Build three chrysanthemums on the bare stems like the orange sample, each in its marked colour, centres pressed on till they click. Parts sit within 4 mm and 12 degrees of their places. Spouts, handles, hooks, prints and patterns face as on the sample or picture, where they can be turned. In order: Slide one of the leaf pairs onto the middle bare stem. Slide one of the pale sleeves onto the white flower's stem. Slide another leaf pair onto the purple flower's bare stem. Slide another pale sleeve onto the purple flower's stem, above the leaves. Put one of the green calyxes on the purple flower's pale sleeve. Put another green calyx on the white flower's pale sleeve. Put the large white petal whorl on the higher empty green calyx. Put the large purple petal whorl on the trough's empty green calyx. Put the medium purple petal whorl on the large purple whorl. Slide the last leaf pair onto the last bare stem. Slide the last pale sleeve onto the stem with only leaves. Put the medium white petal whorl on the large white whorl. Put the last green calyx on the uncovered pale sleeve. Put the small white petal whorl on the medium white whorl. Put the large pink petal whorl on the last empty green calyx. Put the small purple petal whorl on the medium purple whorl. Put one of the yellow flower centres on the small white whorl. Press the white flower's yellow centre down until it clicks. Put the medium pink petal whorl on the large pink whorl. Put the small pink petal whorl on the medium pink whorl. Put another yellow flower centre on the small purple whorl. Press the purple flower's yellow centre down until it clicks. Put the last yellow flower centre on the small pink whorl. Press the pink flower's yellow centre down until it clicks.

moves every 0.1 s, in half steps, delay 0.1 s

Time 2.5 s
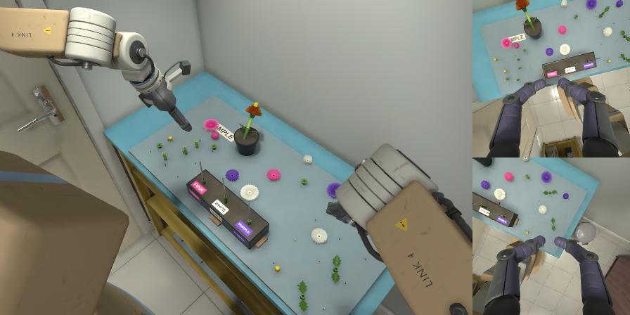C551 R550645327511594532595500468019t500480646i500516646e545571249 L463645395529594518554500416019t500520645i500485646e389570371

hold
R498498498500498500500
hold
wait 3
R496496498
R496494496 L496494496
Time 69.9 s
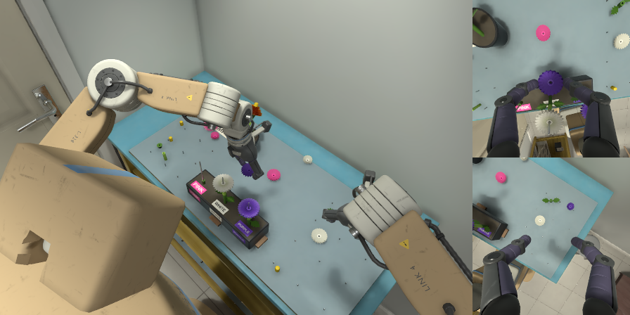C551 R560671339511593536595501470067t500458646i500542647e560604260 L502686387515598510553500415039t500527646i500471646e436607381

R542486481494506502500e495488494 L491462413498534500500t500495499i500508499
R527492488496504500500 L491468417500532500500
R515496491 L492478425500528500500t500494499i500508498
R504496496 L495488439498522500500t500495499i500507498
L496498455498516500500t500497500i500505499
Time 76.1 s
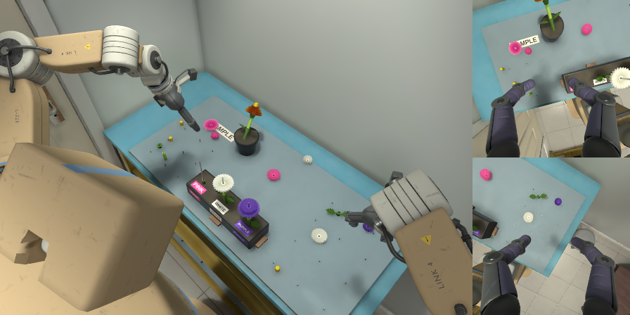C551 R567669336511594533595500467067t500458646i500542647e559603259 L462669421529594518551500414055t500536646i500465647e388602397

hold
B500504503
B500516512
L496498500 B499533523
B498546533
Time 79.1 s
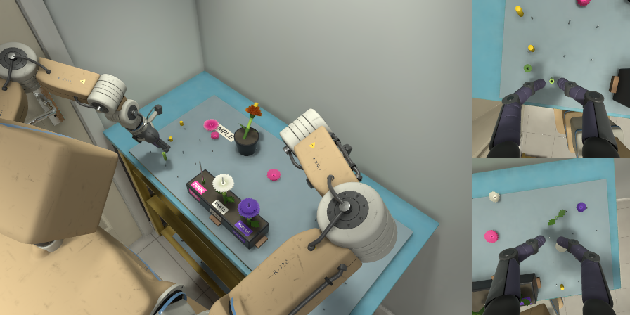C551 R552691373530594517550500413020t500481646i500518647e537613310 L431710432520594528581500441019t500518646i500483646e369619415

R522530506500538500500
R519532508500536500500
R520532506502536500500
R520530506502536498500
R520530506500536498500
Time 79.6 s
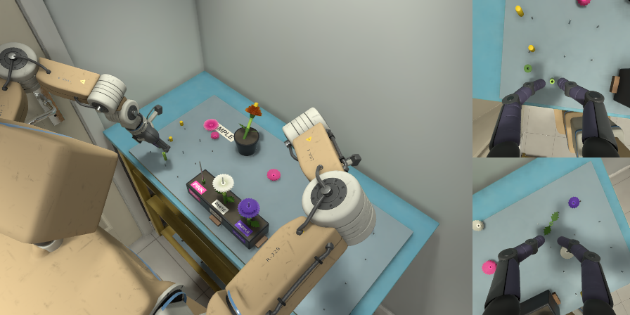C551 R558700375534594506518500402020t500481646i500518647e534620320 L431710432520594528581500441019t500518646i500483646e369619415

R520532506500536500500
R520534506500538500500 L498498498
R520534506500536498500
R516530503500532498500
R512526501502530498500
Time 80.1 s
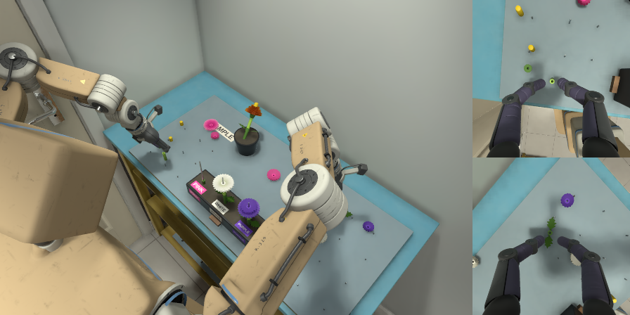C551 R564709377534594494486499401020t500481646i500518647e526630331 L431710432520594528581500441019t500518646i500483646e369619415

R508522499502524500500
R502518498500518500500
R498514498
R496510498
R498506494502500498500
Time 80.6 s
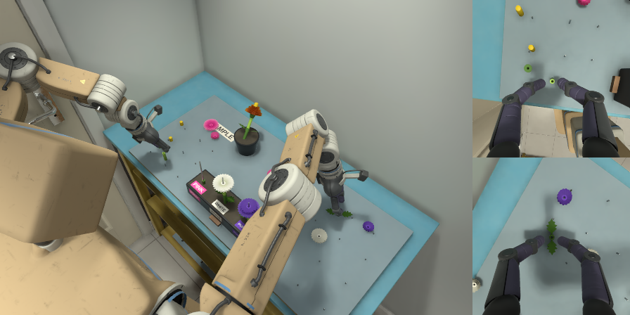C551 R565714378533594490473499404020t500481646i500518647e519639337 L431710432521594528581500441019t500518646i500483646e369619415

hold
hold
hold
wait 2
R497498490
R497498488
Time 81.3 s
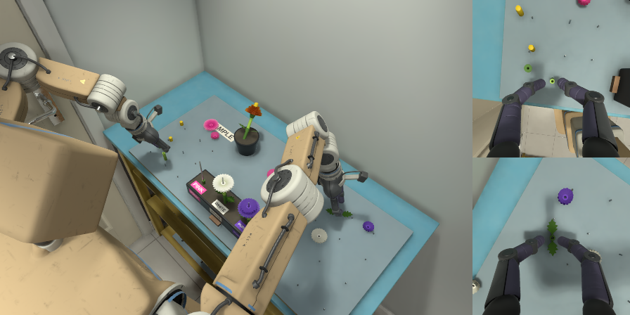C551 R565715378533594491473500404020t500481646i500518647e520638337 L431710432521594528581500441019t500518646i500483646e369619415

hold
hold
hold
R497510494
R497524492500500502500
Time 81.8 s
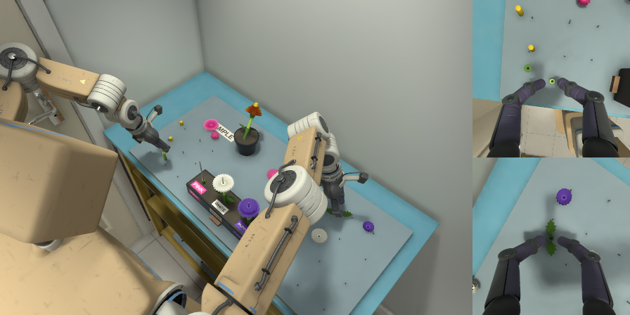C551 R565716377533594491473500404020t500481646i500518647e522638336 L431710432521594528581500441019t500518646i500483646e369619415

R499530492
R499528492500500500500
R497520494
R497512494
R497504494
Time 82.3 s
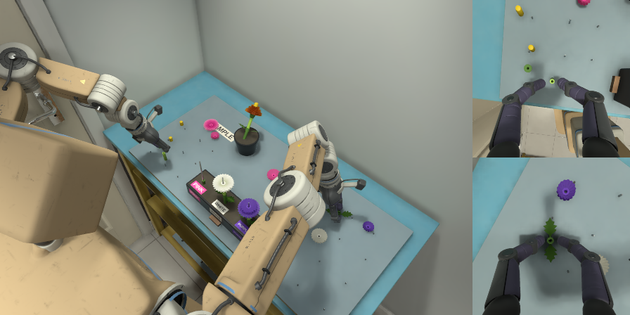C551 R565722377533594490472500404020t500481646i500518647e521642336 L431710432520594528581500441019t500518646i500483646e369619415

R497500494
hold
hold
R497498494500498500500t500505500i500495500
hold
Rt500506500i500494500
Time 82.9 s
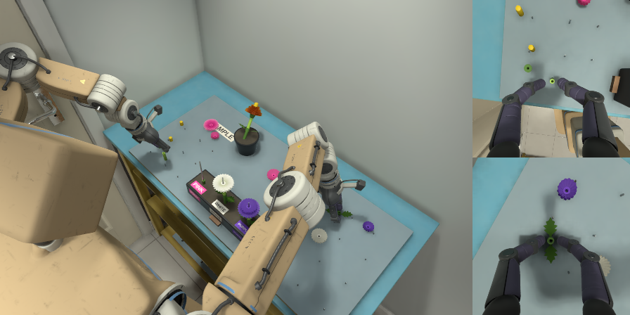C551 R565723377533594491473500404017t500483646i500516647e521642336 L431710432521594528581500441019t500518646i500483646e369619415

Rt500506500i500494500
Rt500506500i500494500
Rt500507499i500494499
Rt500504498i500495498
R499496492t500507496i500491495
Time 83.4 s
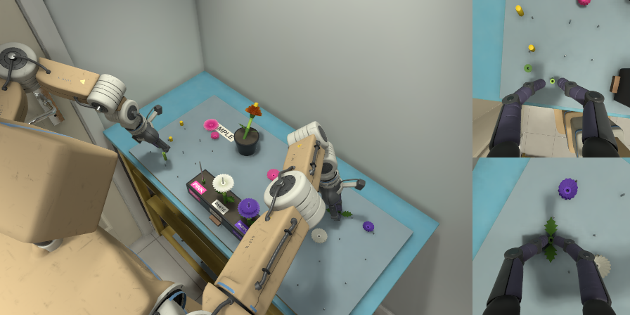C551 R565723377533594491473500404007t500488647i500511648e522642336 L431710432521594528581500441019t500518646i500483646e369619415

R499484492
R495466494500496500500t500507498i500492497
R478448494500478500500t500505499i500494498
R458436499500456500500
R437430505500440500500i500493498e530418456
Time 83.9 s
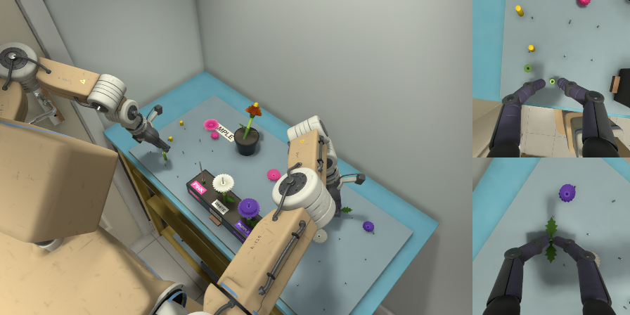C551 R563715377534594494483500401005t500489647i500511647e525636333 L431710433521594528581500441019t500518646i500483646e369619415

R419434509500432500500e511420465
R407440512498430502500t500505498i500492497
R405444514498430502500i500491497
R404448516500428502500t500506497i500490496
R404450516500428502500
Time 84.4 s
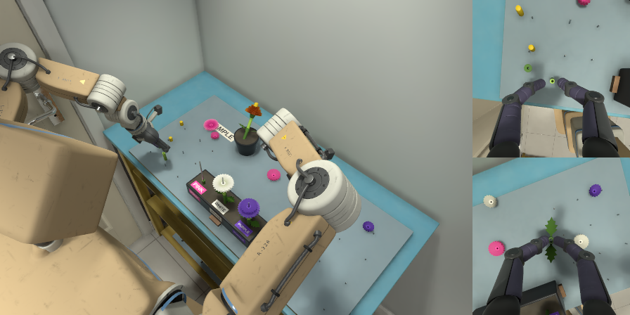C551 R539699382531594516548500412005t500489647i500510647e529615321 L431710432521594528581500441019t500518646i500483646e369620415

R402452516500428502500
R400454516498428502500
R402458518498430502500
R402460518500430502500
R402460520500428502500
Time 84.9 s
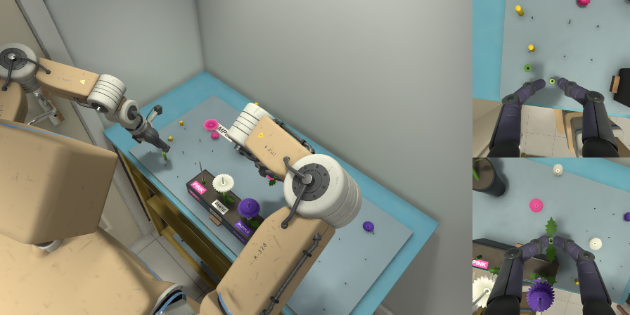C551 R514687387515594531591499458005t500489646i500510647e526607319 L431710432520594528581500441019t500518646i500483646e369620415

R402462518500428502500
R404464520500430502500
R402468520500430502500t500505498i500491496e467484515
R398470522500428500500i500492497
R400474522502430500500t500504499i500493498
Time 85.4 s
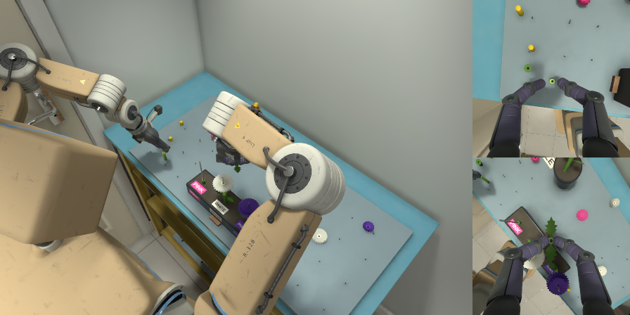C551 R488679393494594533598499521005t500489646i500510647e518602322 L431710432520594528581500441019t500518646i500483646e369619415

R410484519500436502500t500505498i500492497
R420494516500444502500i500493497
R439506513500454502500t500505498
R459516507502466502500
R480518502502480502500
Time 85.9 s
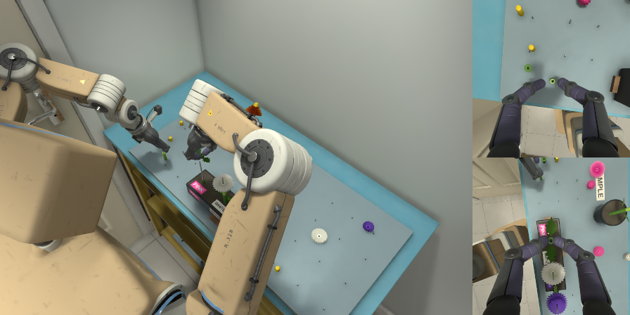C551 R469679398479594526578500562005t500488646i500510647e509604328 L431710433521594528581500441019t500518646i500483646e369619415

R494514500502492500500
R500506498
R500502496500500500500
hold
hold
hold
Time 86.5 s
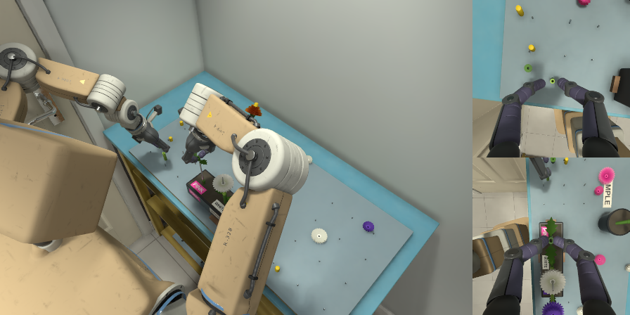C551 R468682398478594526576500565005t500488646i500510647e509605329 L431710433521594528581500441019t500518646i500483646e369619415

hold
R502496498
R504496498
R504498498
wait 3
R500502496500496500500 L500516496
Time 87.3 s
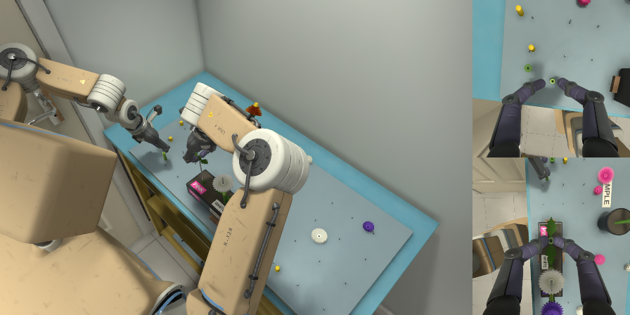C551 R468681398478594526576500565005t500488646i500510647e509605329 L431710433521594528581500441019t500518646i500483646e369619415

R502508496500492500500 L500534494500498500500
R502514498 L502544496
R502514498 L502540496
R498518496 L500532496
R498526496 L500520496
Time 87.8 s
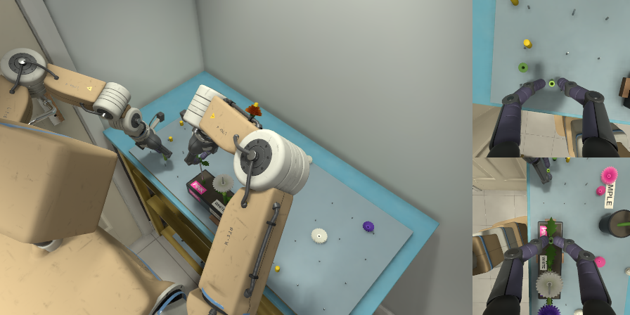C551 R468685398477594525573500568005t500488646i500510647e509607331 L431719432520594528581500442019t500518646i500483646e371626417

R500546498 L500508496
R502562496
R502572496
R500572496
R500556496
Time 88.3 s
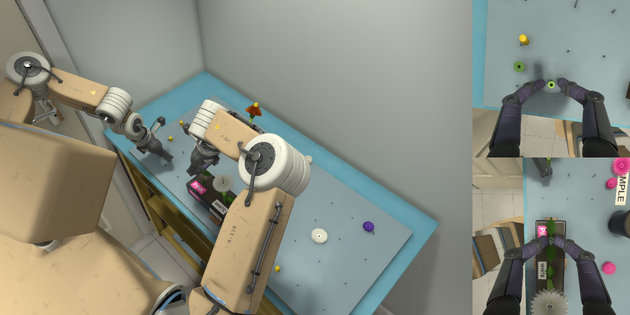C551 R468700398477594524573500568005t500488646i500510647e511616335 L431722432520594528581500442019t500518646i500483646e372627417

R500534496502498500500
R500514496
hold
hold
R502498498t500503499i500494498 Lt500495500i500504500
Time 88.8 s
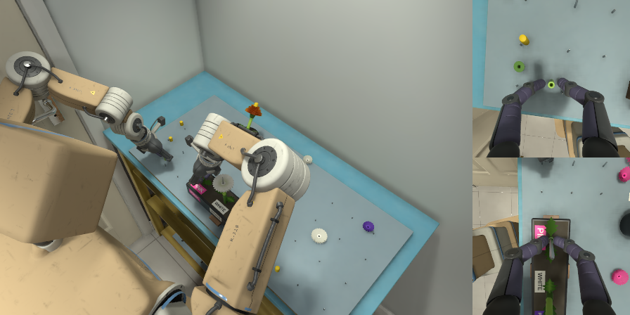C551 R468706398477594525573500569006t500488646i500511647e512619336 L431721432520594528581500442019t500518646i500483646e372627417

R502498498500498500500t500501500i500498500 L500498498500498500500
Rt500499500i500501500 Lt500495500i500504500
R500494496t500497500i500503500 Lt500495500i500504500
R500482496t500495499i500505499 Lt500495500i500504500
R500464496500502500500t500484499i500517499 Lt500495500i500505500
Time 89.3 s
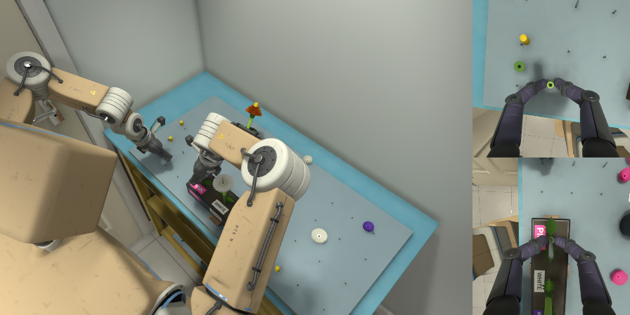C551 R468705398476594525572500569012t500484647i500513647e512618336 L431722432520594528582500442008t500511646i500487647e372627417

R504440494500510500500t500479500i500522500 Lt500498498i500504498
R513422491500518500500t500484500 L500494498t500496497i500509496
R535412487500524500500 L500482498
R556416482500528500500 L502464494500502500500t500494498
R580434480500528500500 L513448485500510500500
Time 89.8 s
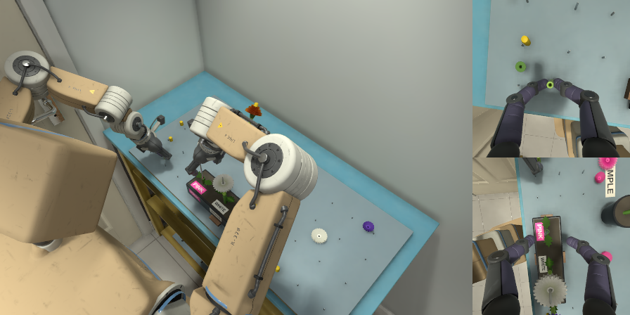C551 R475687396481594529583500556053t500464646i500534647e515607328 L432718432520594528581499442005t500510645i500489646e371625417

R596458480500528500500 L524436472500520500500
R608478479498530500500 L539428461500528500500i500508497
R608492477498530500500 L550426452500532500500e524450476
R609506471500530500500 L555426446500532502500e530452474
R603514464500528500500 L555428444500532500500e530458474
